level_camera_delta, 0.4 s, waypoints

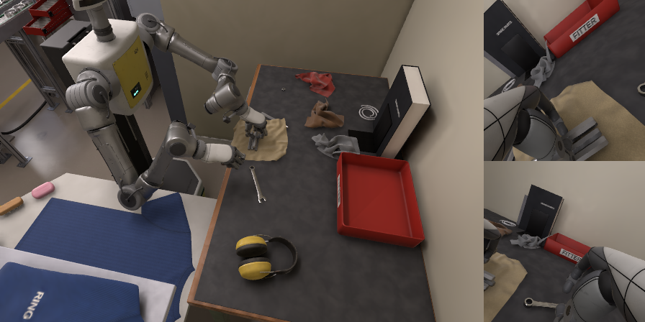R -33 798 626, 36 91 19, 93 -33 -19, 8, tips 17 34 123, 18 69 124, 7 47 80, -11 44 71. L 51 868 817, 1 100 4, -99 0 15, 0, tips 18 -40 123, 19 -62 124, 7 -49 68, -11 -46 60. Base. Camera 1820, -1 78 62, 100 1 0

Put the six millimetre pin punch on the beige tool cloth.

R500500500500500500501t500500500i500500500m500501500r500500500 L499508501500501501500t500491496i501508496m500500501r500500500 B500500500
